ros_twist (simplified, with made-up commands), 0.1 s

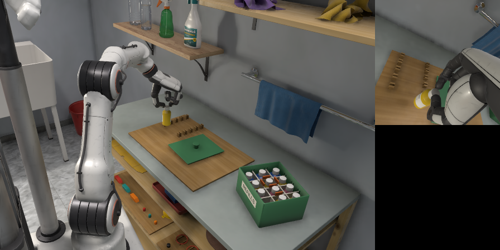R 504 466 163, 0 1 -100, 99 -15 0, 5, tips 24 46 155, 26 83 157, 9 61 92, -14 58 83, -30 58 74. Base. Camera -40 -658 787, 44 75 -50, 88 -48 4

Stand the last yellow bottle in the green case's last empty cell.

twist: {linear: {x: 0.028, y: -0.209, z: 0.109}, angular: {x: 0.03, y: 0.00, z: -0.19}}
gripper: {position: 0.000}
thumb: {thumb_x: 0.000, thumb_y: 0.000, thumb_z: 0.000}
index: {index_x: 0.000, index_y: 0.000, index_z: 0.000}
middle: {middle_x: 0.000, middle_y: 0.000, middle_z: 0.000}
ring: {ring_x: 0.000, ring_y: 0.000, ring_z: 0.000}
little: {little_x: 0.000, little_y: 0.000, little_z: 0.000}
cmd_vel: {linear: {x: 0.000, y: 0.000}, angular: {z: 0.00}}
